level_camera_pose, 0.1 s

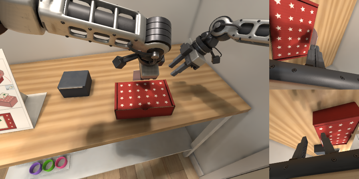R 162 348 429, -54 84 9, 1 11 -99, 38. L 33 302 366, -5 85 53, -7 -53 84, 0. Base. Head -5 48. Camera 485, 0 74 67, 100 0 0
R541587357446584509501511401038 L508575342495585553493447584000 B500500500 E500500

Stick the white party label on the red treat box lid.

R530589358444583507502509400038 L508579341495585553493447584000
